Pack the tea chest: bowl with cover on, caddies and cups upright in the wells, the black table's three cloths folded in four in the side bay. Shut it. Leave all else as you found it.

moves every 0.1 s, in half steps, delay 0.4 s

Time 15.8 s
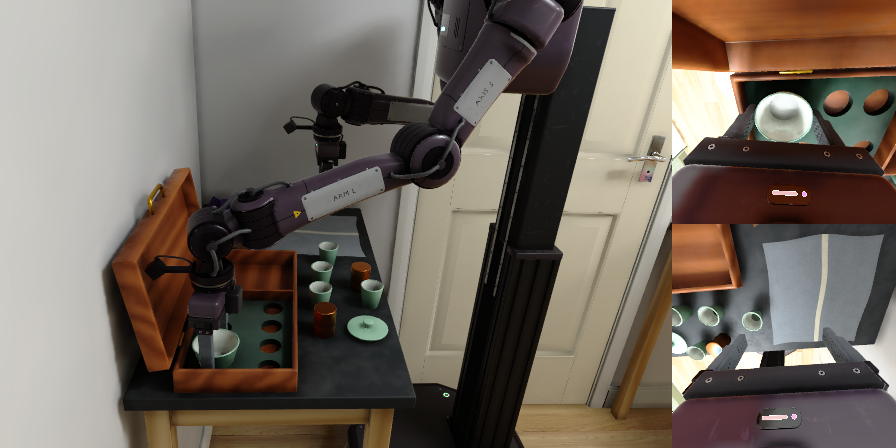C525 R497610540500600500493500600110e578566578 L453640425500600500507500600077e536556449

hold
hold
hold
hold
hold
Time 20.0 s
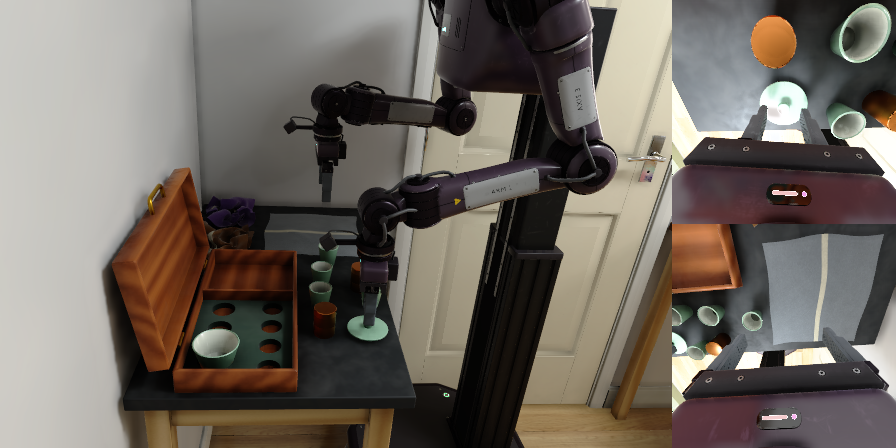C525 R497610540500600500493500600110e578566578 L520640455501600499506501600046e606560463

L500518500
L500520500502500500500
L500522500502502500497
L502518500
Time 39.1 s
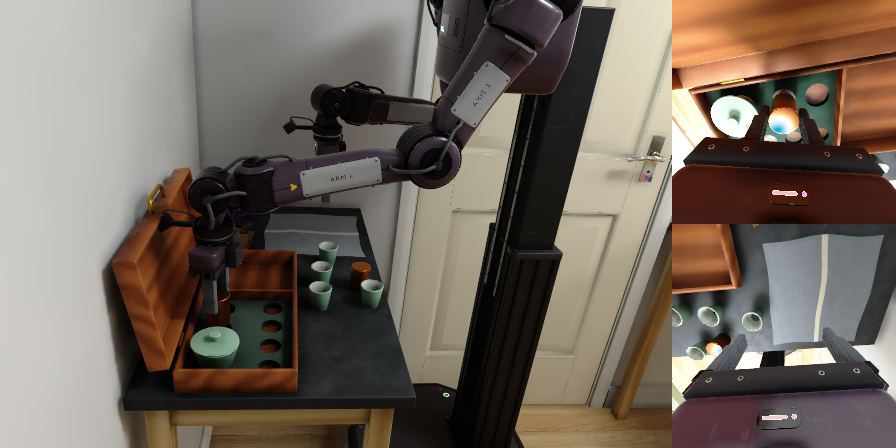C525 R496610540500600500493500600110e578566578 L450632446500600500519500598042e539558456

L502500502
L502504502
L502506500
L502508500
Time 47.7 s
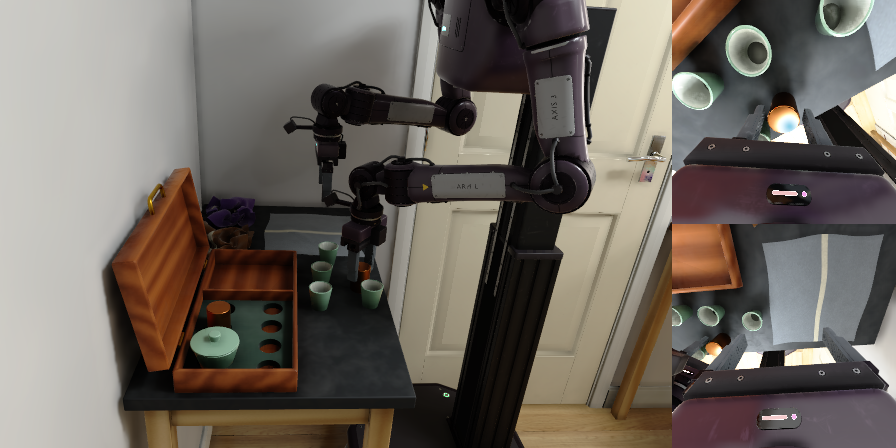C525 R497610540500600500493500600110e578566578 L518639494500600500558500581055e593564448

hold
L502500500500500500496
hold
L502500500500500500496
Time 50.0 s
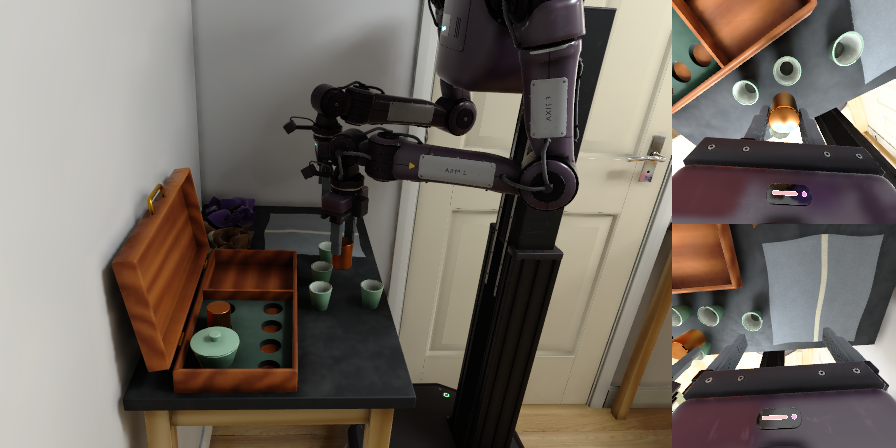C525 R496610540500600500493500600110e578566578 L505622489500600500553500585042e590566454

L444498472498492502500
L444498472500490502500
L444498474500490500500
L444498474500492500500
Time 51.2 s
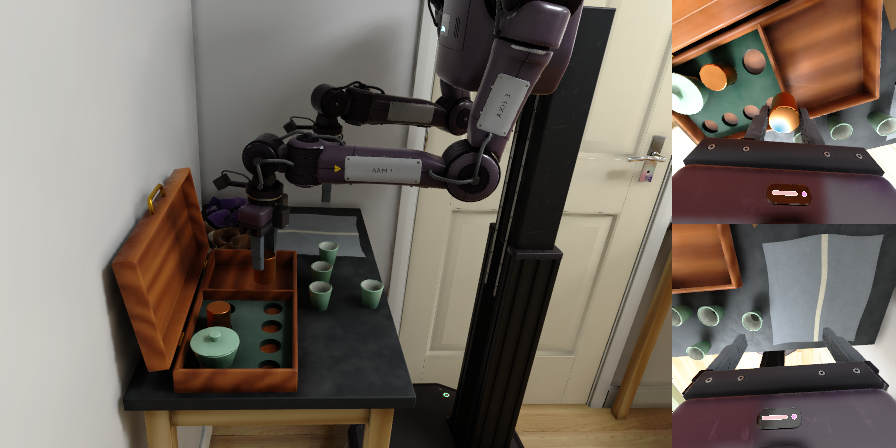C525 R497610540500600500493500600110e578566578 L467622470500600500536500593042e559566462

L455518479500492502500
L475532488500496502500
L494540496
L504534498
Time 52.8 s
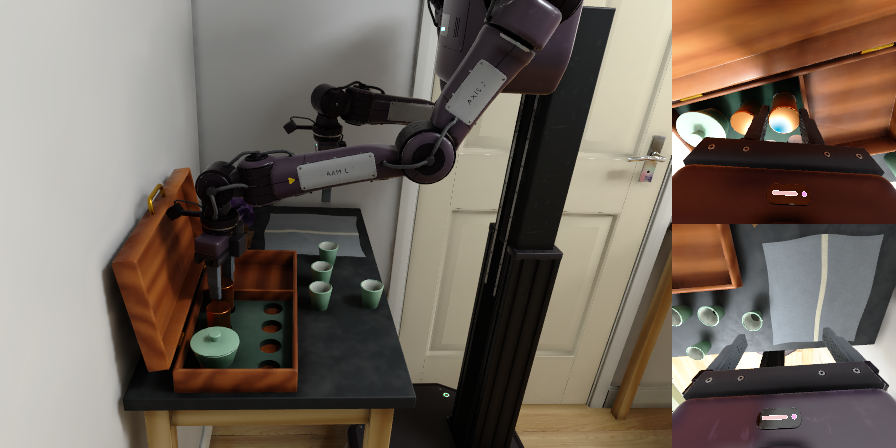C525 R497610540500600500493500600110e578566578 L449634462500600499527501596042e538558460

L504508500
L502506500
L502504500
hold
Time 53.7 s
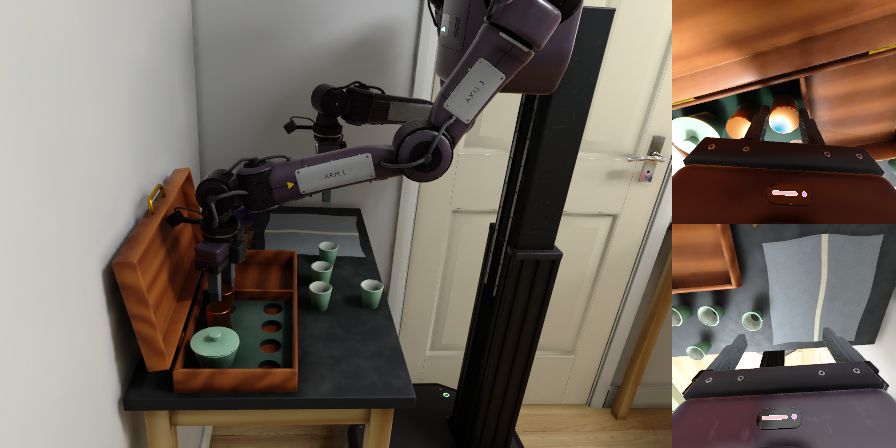C525 R497610540500600500493500600110e578566578 L449637462500600499527501596042e537557460

hold
hold
hold
hold
L504488498
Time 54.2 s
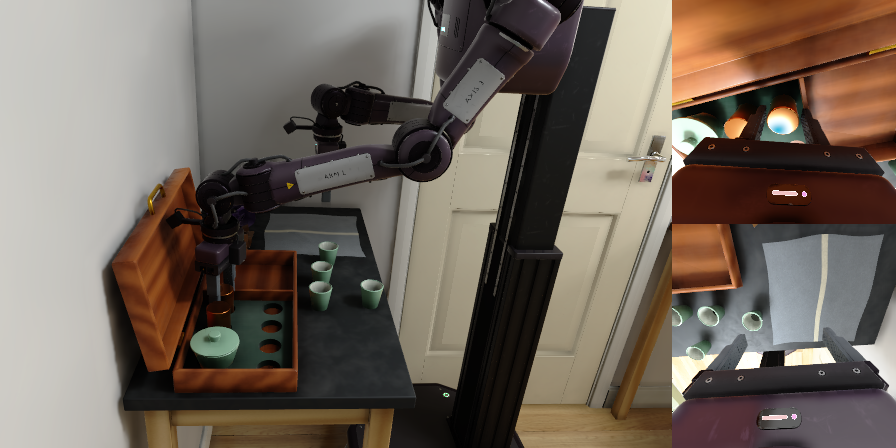C525 R496610540500600500493500600110e578566578 L449638462500600499528501596050e536557460

L504476498
L502460500
L508448501500502500503
L524450504500508500500
L543462509500518498505
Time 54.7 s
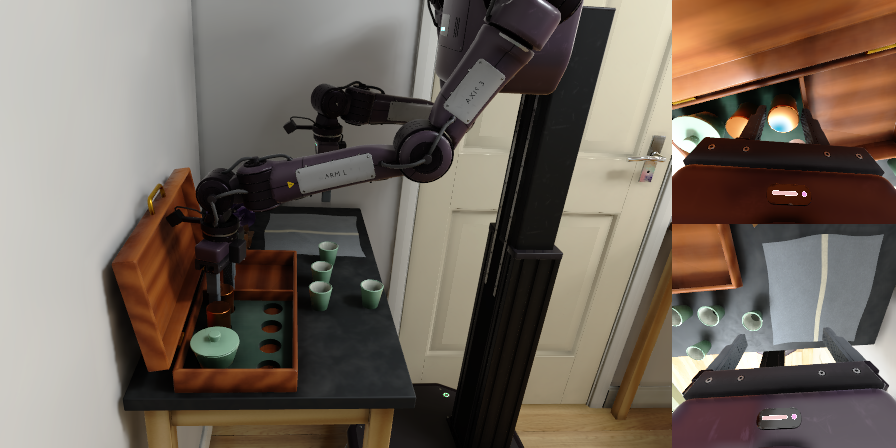C525 R497610540500600500493500600110e578566578 L449636462500600499527501596050e537558460

L561480516500526498500
L571496519500528500500
L575502519500530500500
L575502519500532498505
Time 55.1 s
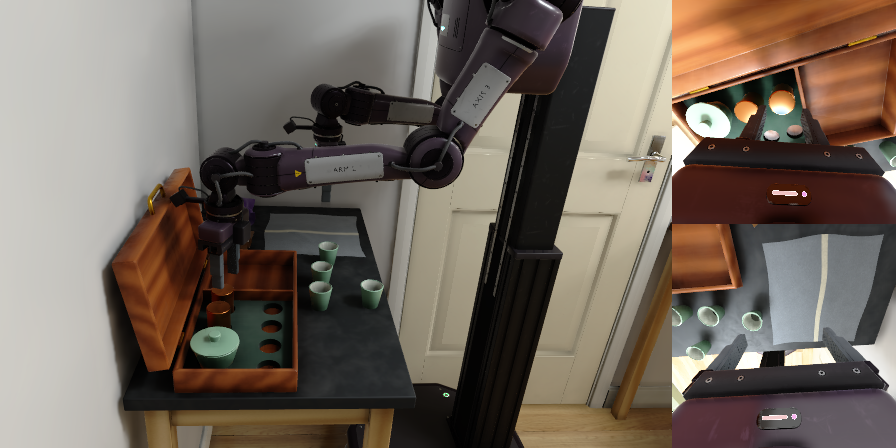C525 R496610540500600500493500600110e578566578 L451627462499600499530501595050e542560460

L575502519500532498500
L575502519502530500503
L575502521502530500500
L575502521500530498503
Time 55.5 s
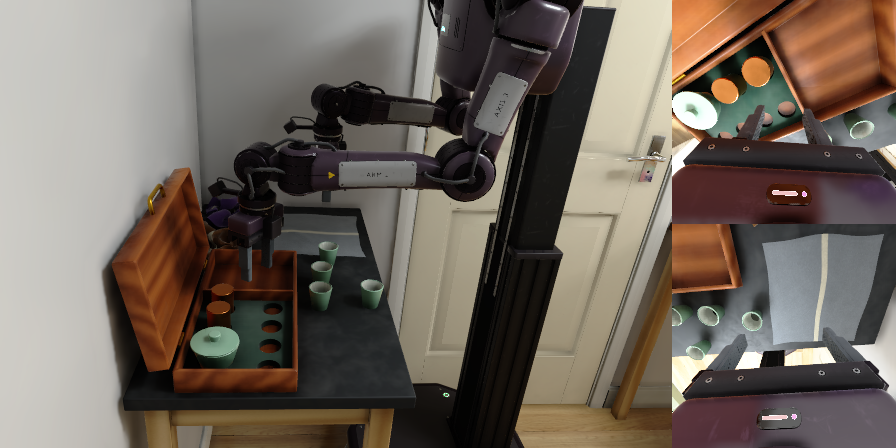C525 R497610540500600500493500600110e578566578 L467625466500600499552501586060e556565460

L573502519500532498500
L567508519500530500500
L549524513500520500500
L530536506500510498500
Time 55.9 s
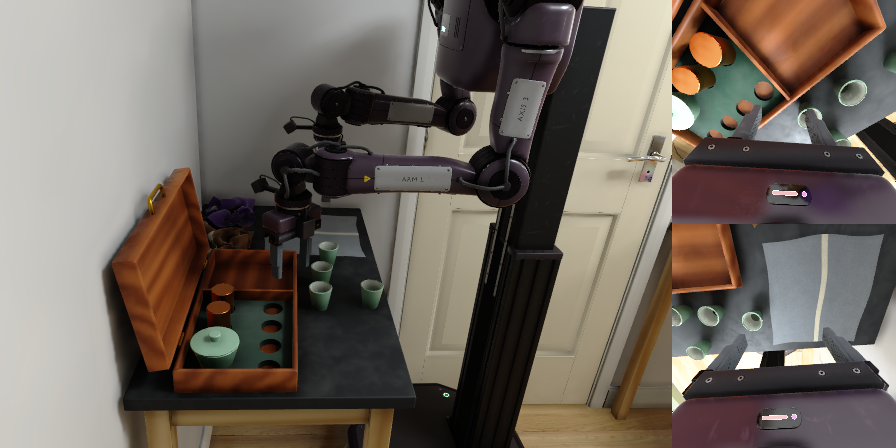C525 R497610540500600500493500600110e578566578 L481625470499600500568500573063e571567461

L514536503
L504526500
L500512500
hold
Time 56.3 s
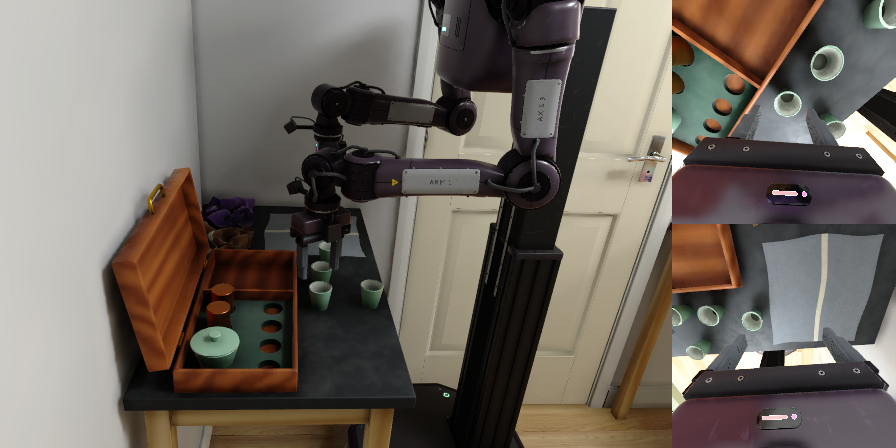C525 R497610540500600500493500600110e578566578 L496629474500600500582500557066e583567459

hold
L504502500
L504506500
L502514502500500502500
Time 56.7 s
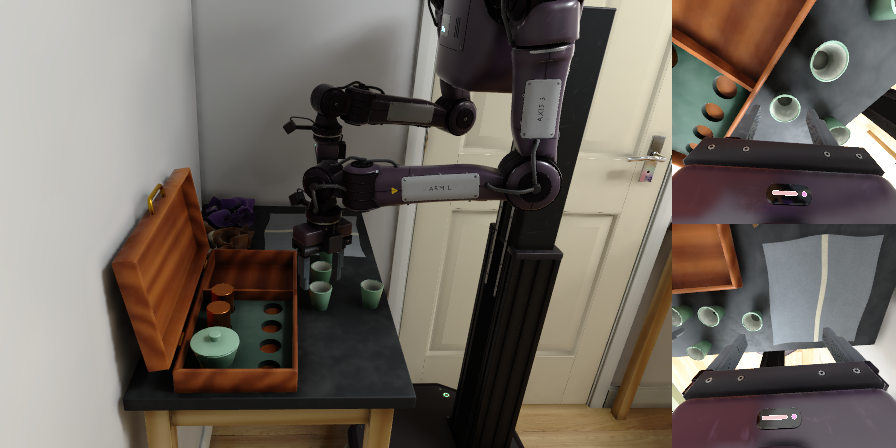C525 R496610540500600500493500600110e578566578 L496634474501600500583500556066e583567457

L502518502
L502520502
L504520500
L502514502
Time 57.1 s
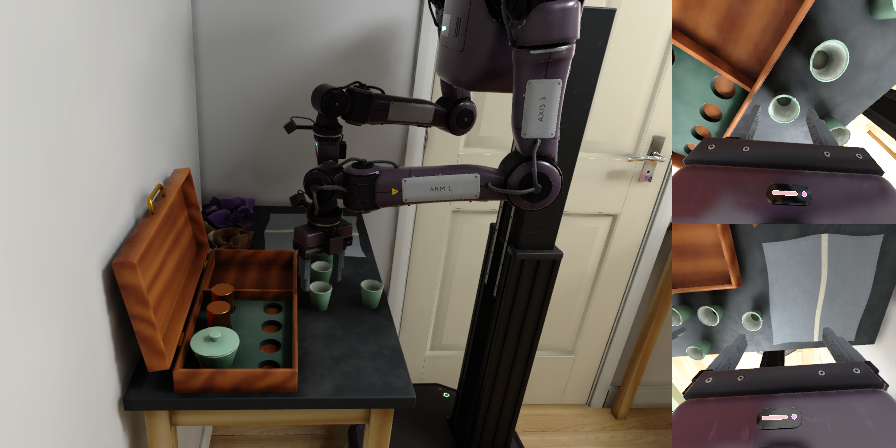C525 R497610540500600500493500600110e578566578 L497635474500600500583500556066e583567457

L502508502
hold
L502500500
hold
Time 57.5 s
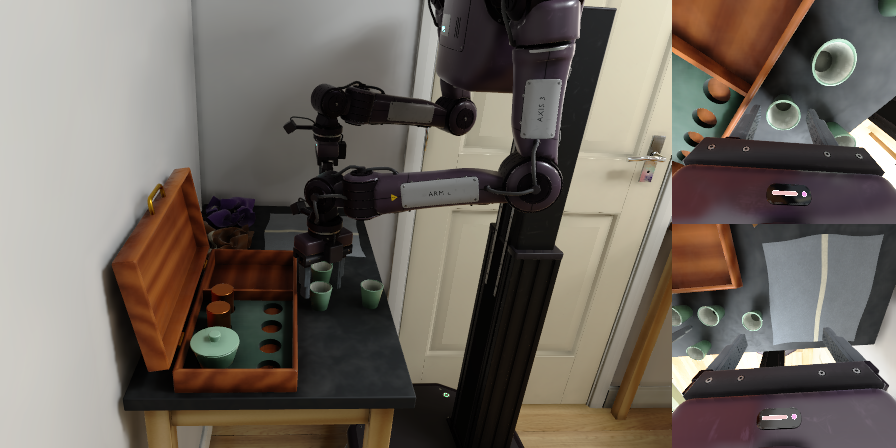C525 R497610540500600500493500600110e578566578 L497640475500600500583500556066e583567455

hold
L502498500500500500496
hold
L500498500500500500496
hold
L502500502
L502500502500500500496
hold
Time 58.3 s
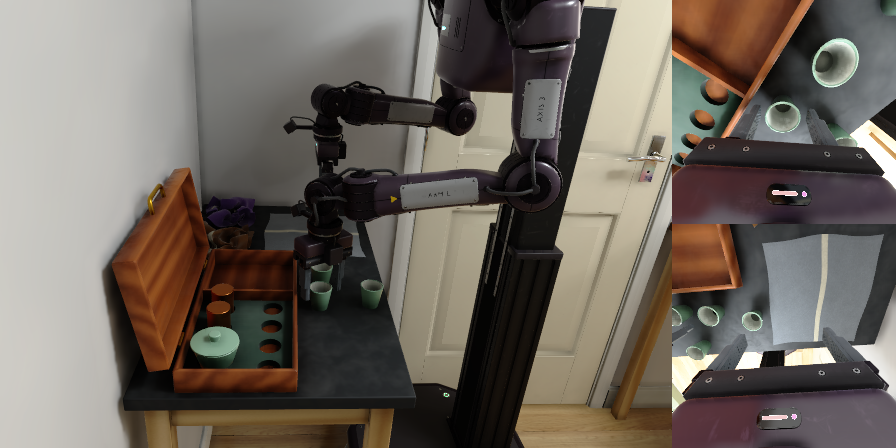C525 R497610540500600500493500600110e578566578 L497640475500600500583500556066e582567455

L502498500500500502496
hold
hold
L502498498500500500496
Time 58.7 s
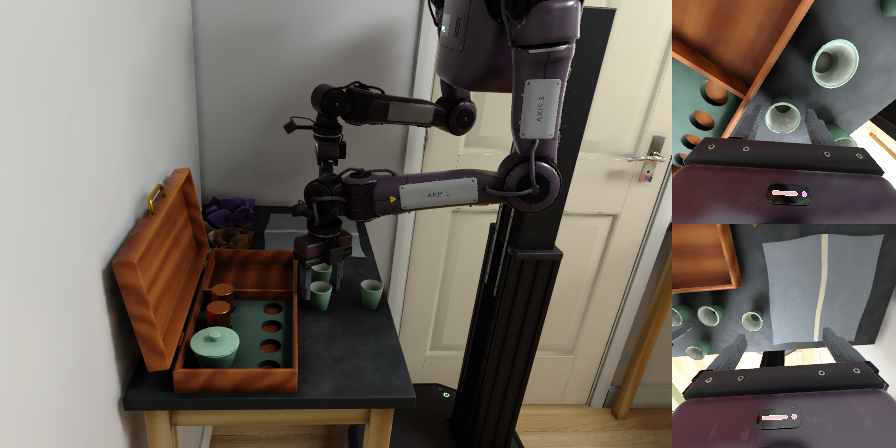C525 R497610540500600500493500600110e578566578 L497641475500600500583500556062e582567455

hold
L502500500500500500496
hold
L502498502500500500496
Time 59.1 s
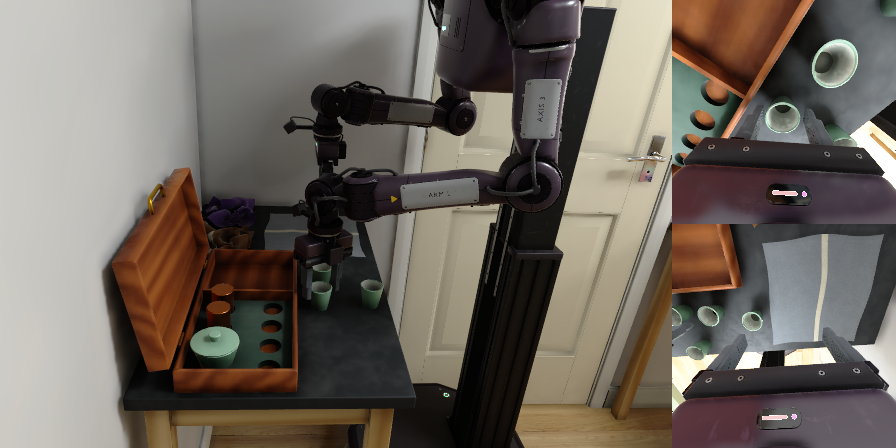C525 R497610540500600500493500600110e578566578 L497641475499600500583501556054e582567454

L502498500
L502498500500500500496
hold
L502500500500500500496
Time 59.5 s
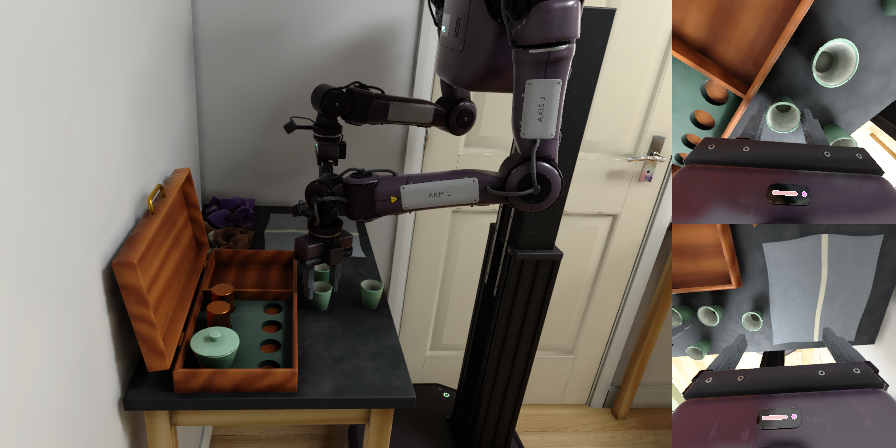C525 R497610540500600500493500600110e578566578 L497641475499600500583501556047e582567454

L500500500500500500505
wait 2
L502498502
L502494502
L502486500
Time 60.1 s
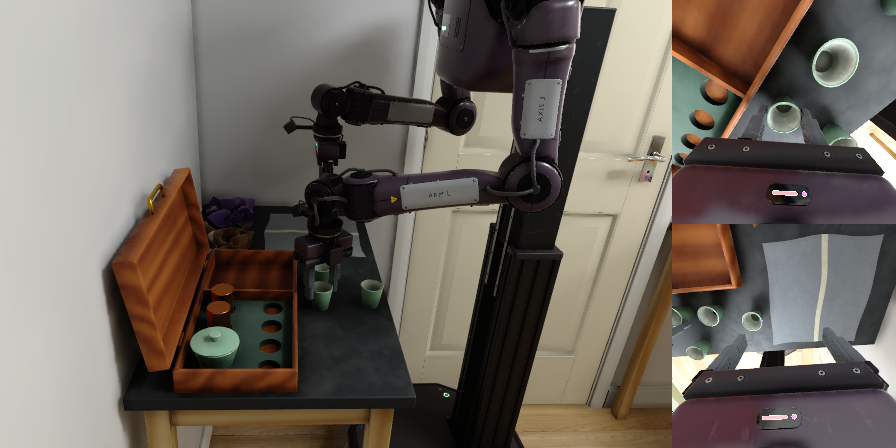C525 R497610540500600500493500600110e578566578 L497641475500600500583500556047e582567455

L502472498
L502458500
L502446500
L500438498
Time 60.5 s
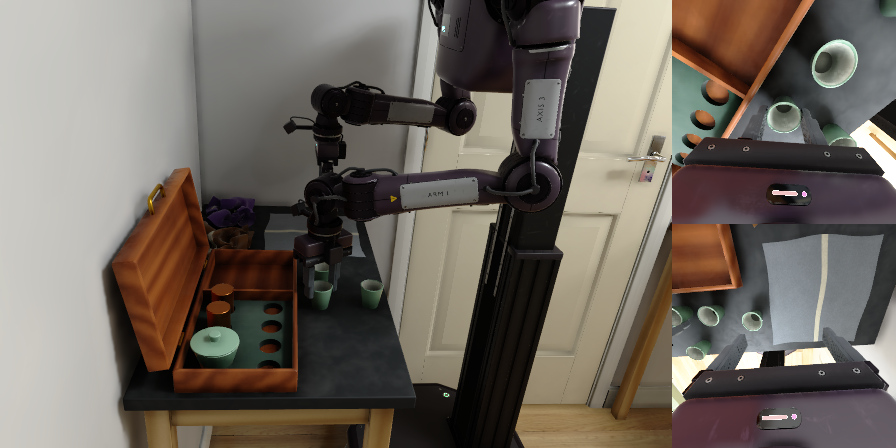C525 R497610540500600500493500600110e578566578 L497640475500600500583500556047e582567455

L493448485
L485468461
L480486445
L478494438
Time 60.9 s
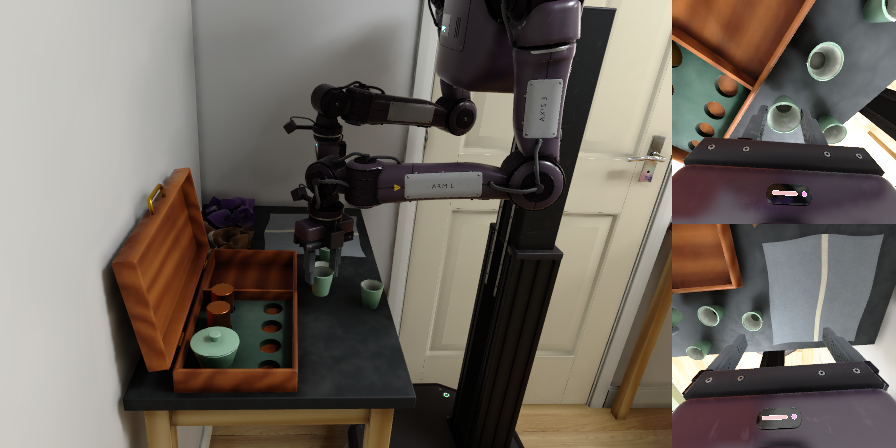C525 R497610540500600500493500600110e578566578 L497630475499600500583501556047e584567457

L478498438
L478500438
L478498440
L478498440
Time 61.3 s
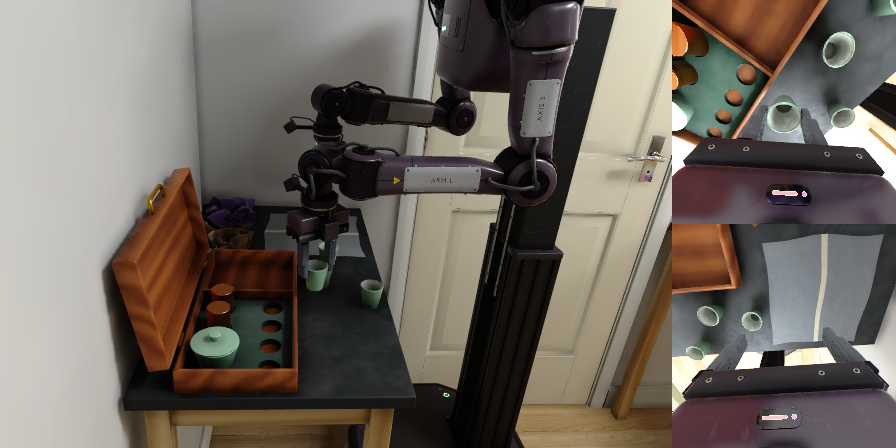C525 R497610540500600500493500600110e578566578 L493624466500600500583500556047e583567462

L478498440
L478498438
L478498438
L478498440
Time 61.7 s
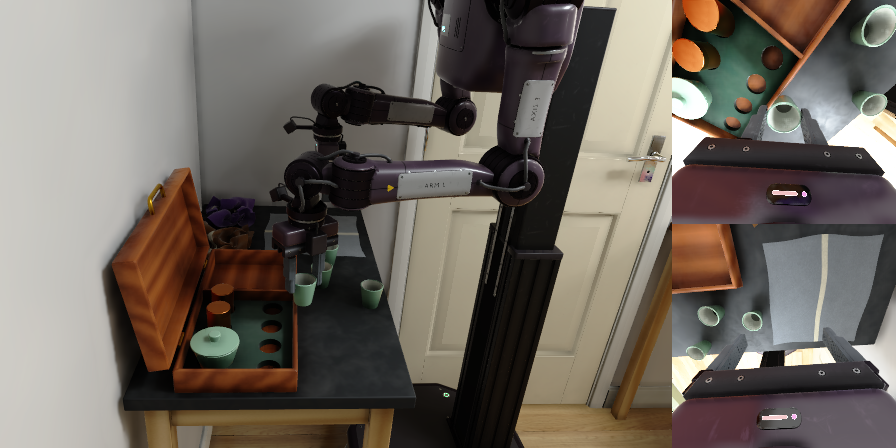C525 R497610540500600500493500600110e578566578 L488624452500600500583500556047e577567463

L478498440
L478498438
L478500440
L480506443
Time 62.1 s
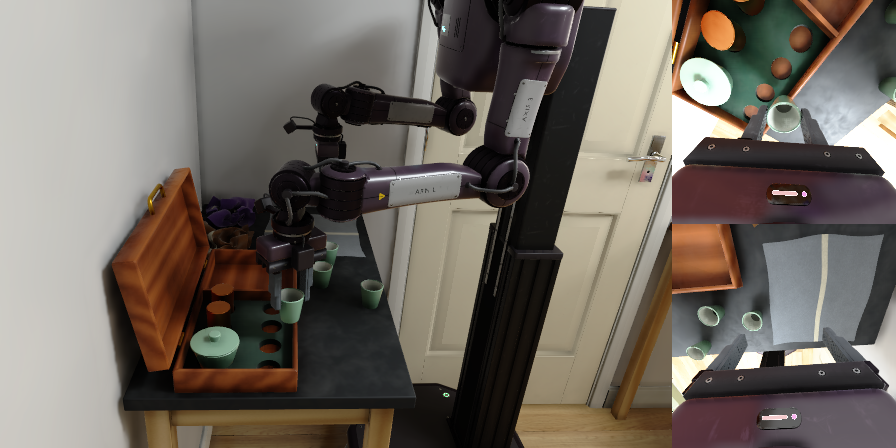C525 R497610540500600500493500600110e578566578 L482624439500600500583500556047e570567461

L485520455500500500500
L493536478
L500538494
L504528502
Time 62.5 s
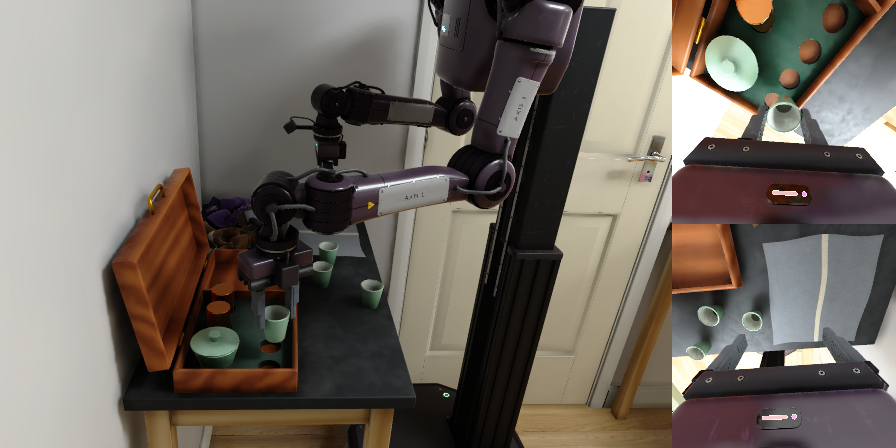C525 R497610540500600500493500600110e578566578 L477625425500600500583500556047e562566456

L502514504
L502504502
hold
hold
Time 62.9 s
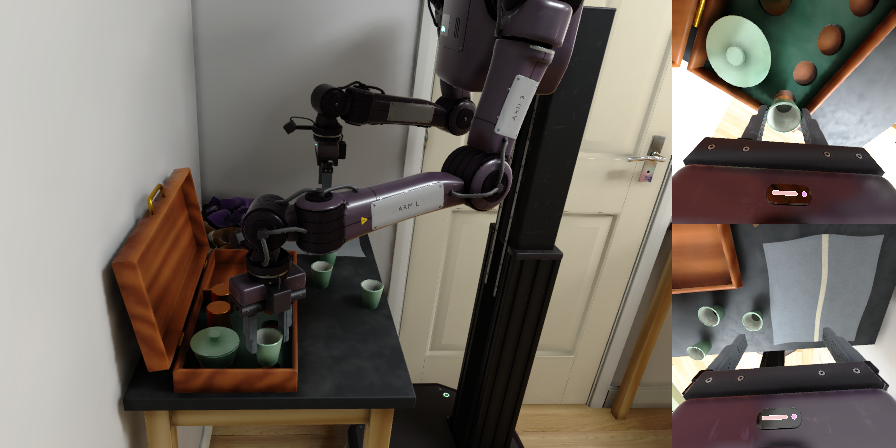C525 R496610540500600500493500600110e578566578 L475631420500600500583500556047e558565450

L502500502
L502504502
L502506502
L502506502
L502508500
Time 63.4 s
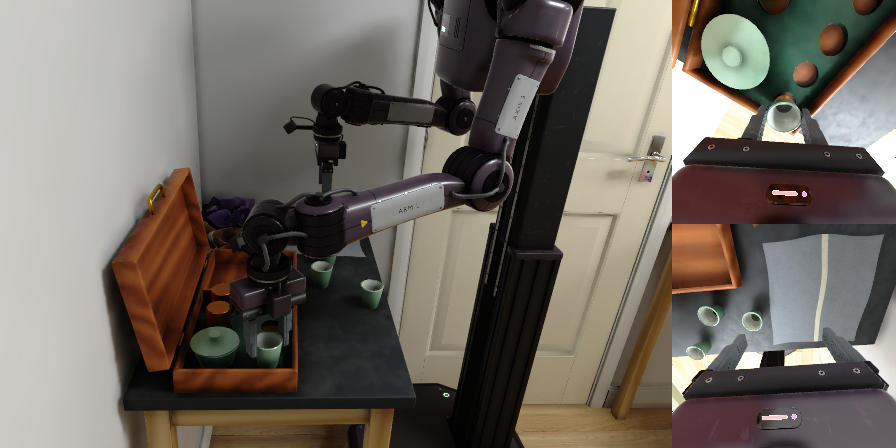C525 R497610540500600500493500600110e578566578 L475634420500600500583500556047e558565449

L502508500
L502506502
L502506502
L502508502
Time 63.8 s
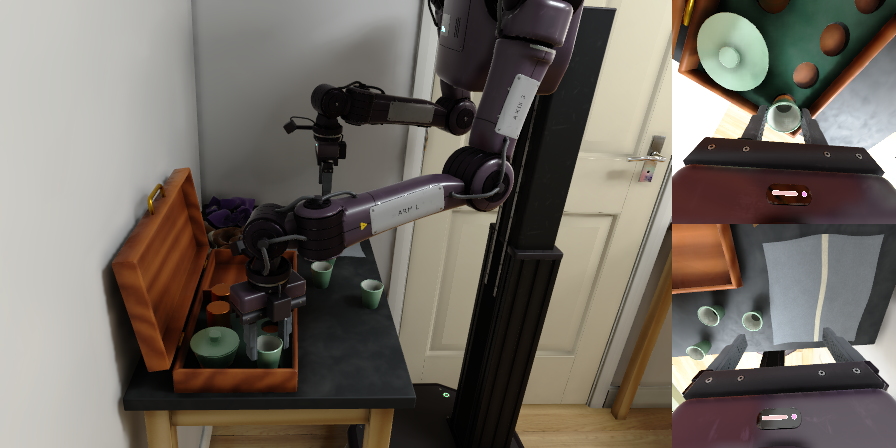C525 R497610540500600500493500600110e578566578 L475636420500600500583500556047e558565449

L502508502
L502504502
L502500500
hold
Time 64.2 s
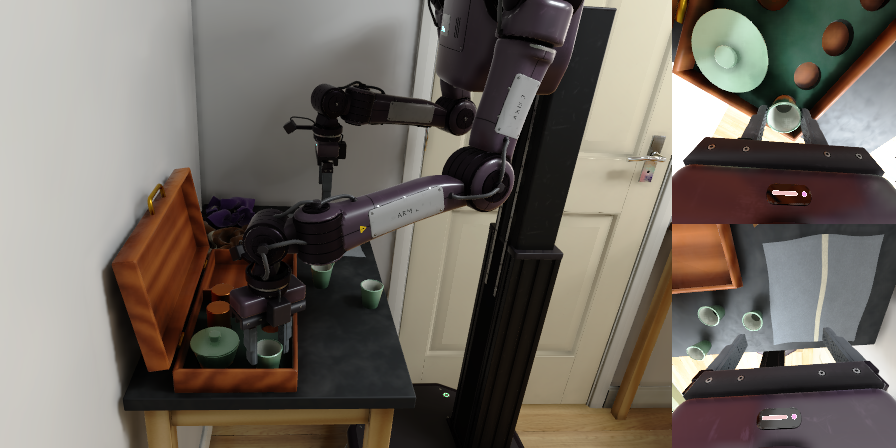C525 R497610540500600500493500600110e578566578 L475637420500600500583500556047e558565448

hold
L502500502500500500510
L502500502500500500508
hold
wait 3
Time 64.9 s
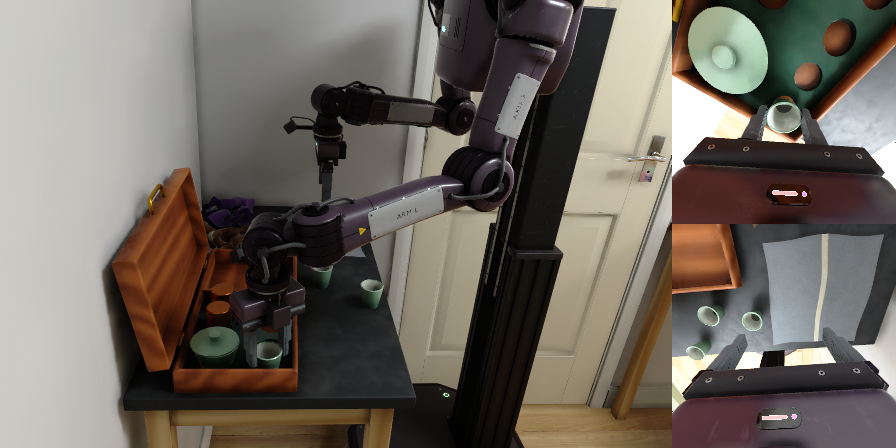C525 R497610540500600500493500600110e578566578 L475639420500600500583500556047e558565447

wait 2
L502488500
L502476500
L502458502
L506446506
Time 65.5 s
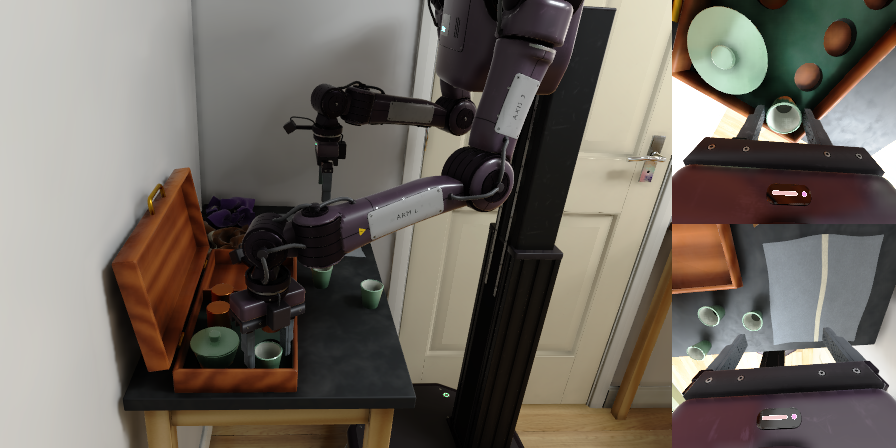C525 R497610540500600500493500600110e578566578 L475639420500600500583500556055e558565447

L515446519
L528454534500500500503
L539474547
L548492555
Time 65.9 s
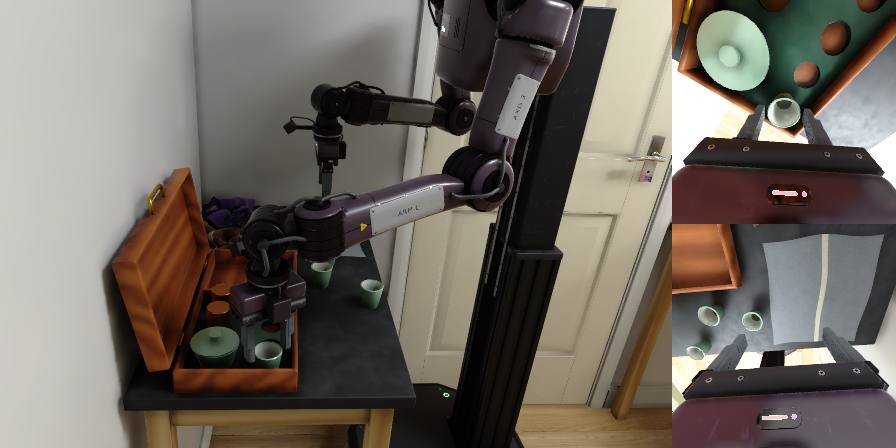C525 R497610540500600500493500600110e578566578 L475634420500600501583500556055e558565449

L550500560
L550500561
L548502559
L548502559500500500503
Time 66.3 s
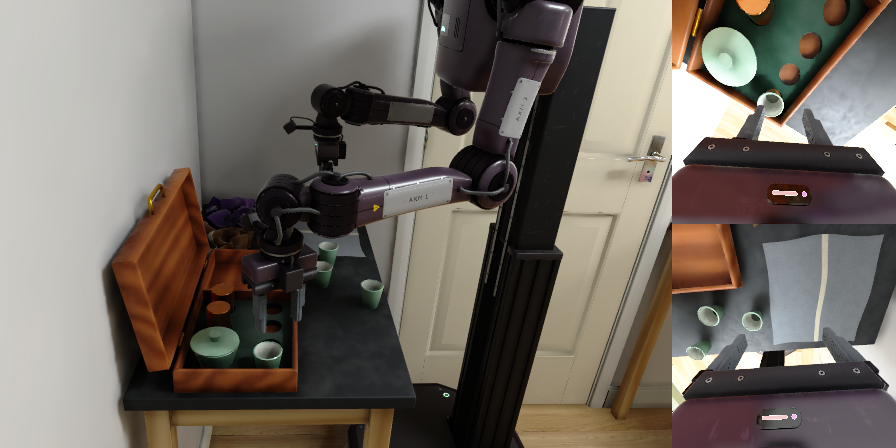C525 R497610540500600500493500600110e578566578 L481625427499600500583500556055e564567457

L550500560
L550500560
L550502560
L550502560
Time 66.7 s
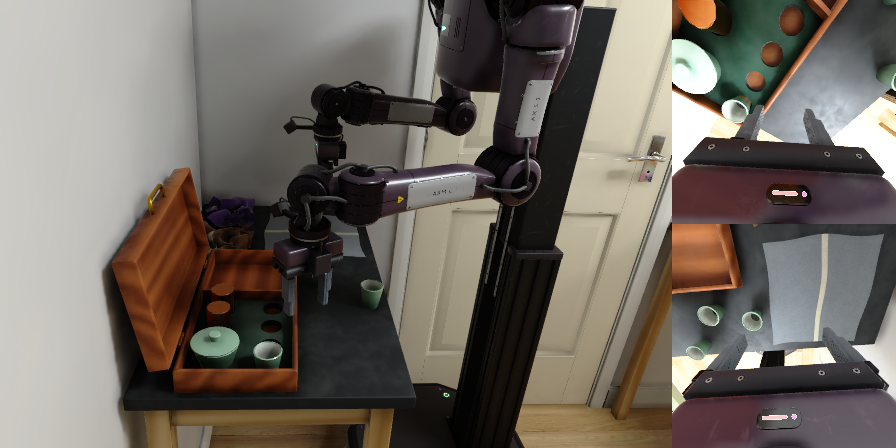C525 R497610540500600500493500600110e578566578 L490625438500600500583500556058e577567463

L548500557
L548500557500500500504
L550502560
L550502560500500500505
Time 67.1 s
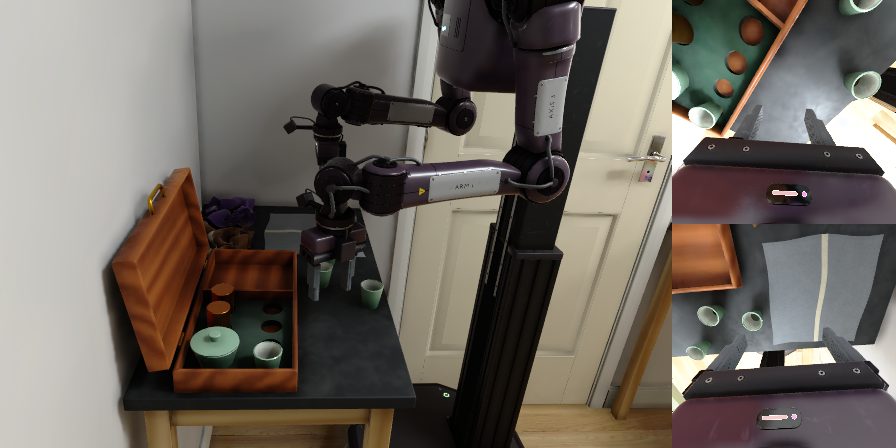C525 R497610540500600500493500600110e578566578 L502625453499600500583500556061e590566464

L548502557
L546506555
L537522543
L522536526
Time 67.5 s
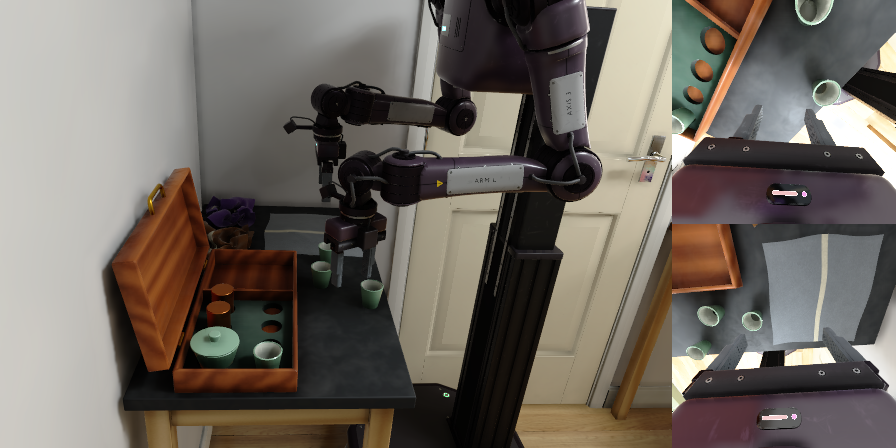C525 R497610540500600500493500600110e578566578 L511626464499600500583501556061e601563459

L511536513
L504524504
L502512500
hold
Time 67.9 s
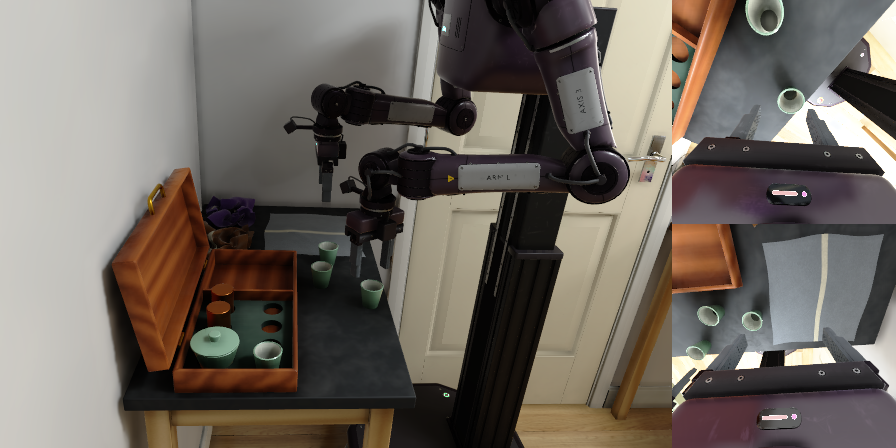C525 R497610540500600500493500600110e578566578 L522628477499600499583501556066e606560449

hold
hold
L502502502
L502508502
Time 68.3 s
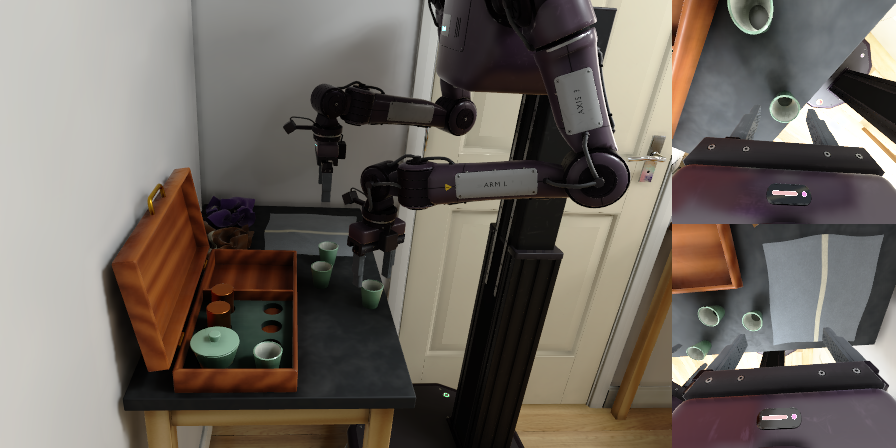C525 R496610540500600500493500600110e578566578 L523634478499600500583501556066e604560445

L500514500
L500518500
L502520500
L504518502
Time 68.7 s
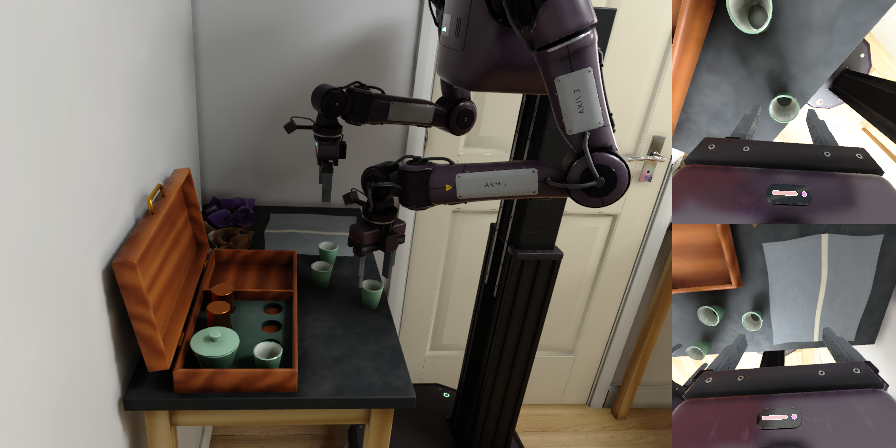C525 R497610540500600500493500600110e578566578 L523634479499600500583501556066e604560445

L502514502
L502510500
hold
hold
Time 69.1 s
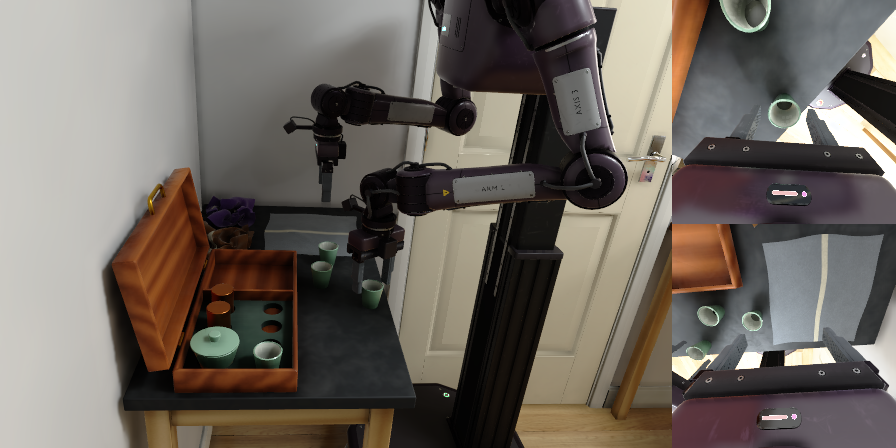C525 R497610540500600500493500600110e578566578 L523638479500600500583501556066e602560444

hold
L502500502502500498496
hold
L502498500500500500496
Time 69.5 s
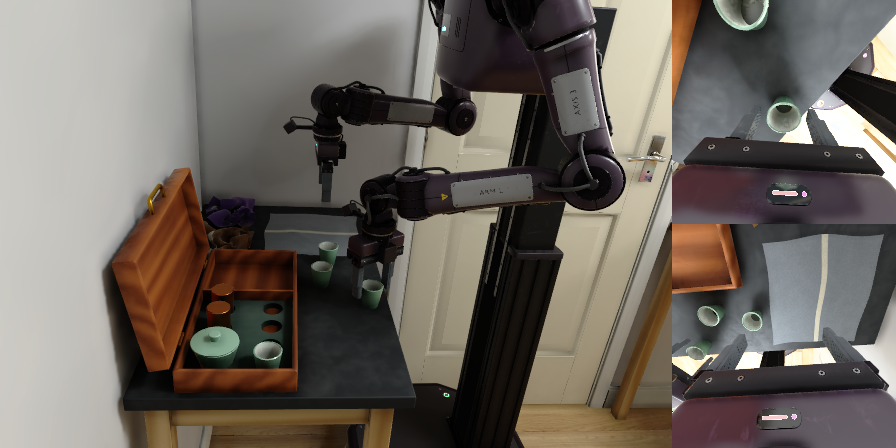C525 R497610540500600500493500600110e578566578 L523641479499600500583501556066e601560443

hold
hold
L502500500500500500496
hold
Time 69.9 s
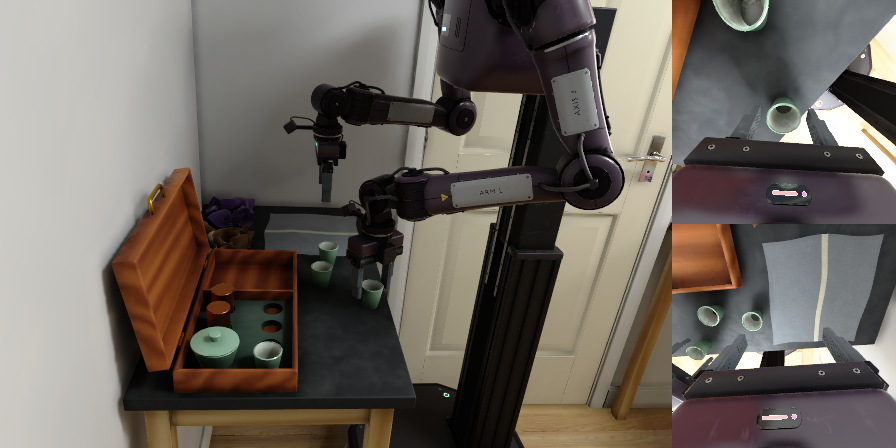C525 R497610540500600500493500600110e578566578 L523641479500600501583499556066e602560445

L502500500500500500496
hold
L502498500500500500496
hold
L502500502500500500496
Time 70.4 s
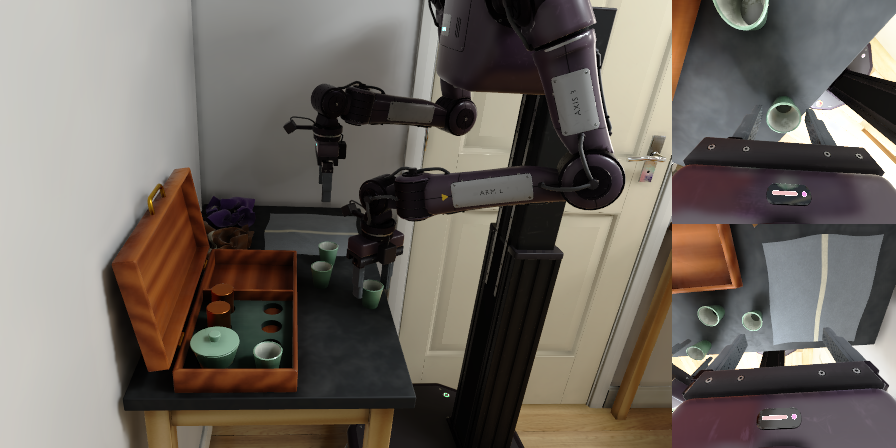C525 R497610540500600500493500600110e578566578 L523641479500600500583500556062e602560444

L502500502
hold
L500498500500500502496
hold
L502500500500500500496
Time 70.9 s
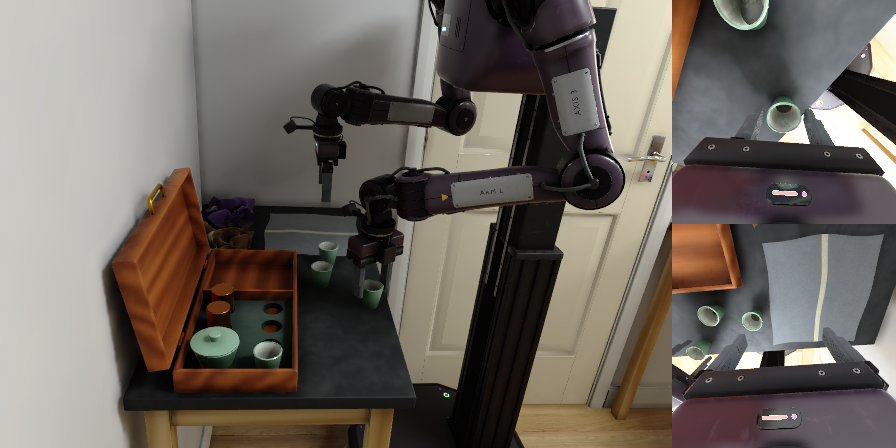C525 R497610540500600500493500600110e578566578 L523641479500600501583499556058e602560444

hold
L502500500500500500496
hold
L502500500500500500496
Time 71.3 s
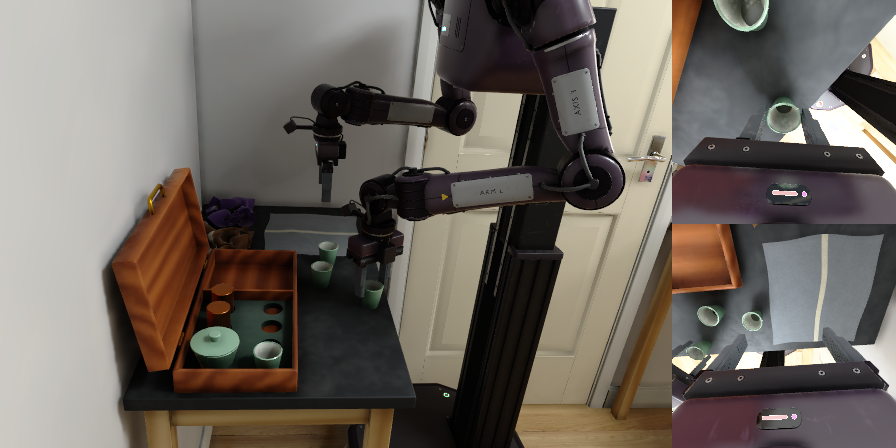C525 R497610540500600500493500600110e578566578 L523641479500600500583500556050e602560444

L502500500500500500505
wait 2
L502490500
L502480500
L502464500
L502452500
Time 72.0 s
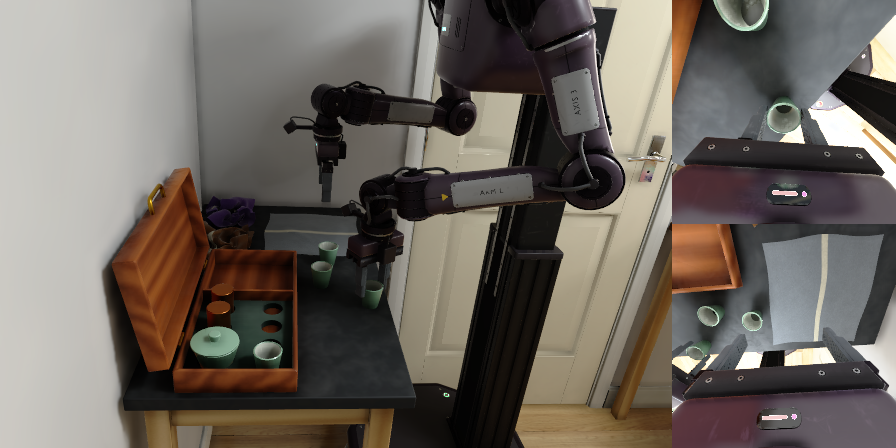C525 R497610540500600500493500600110e578566578 L523641479500600501583500556047e602560444

L500442500
L496440496
L481456481
L462478465
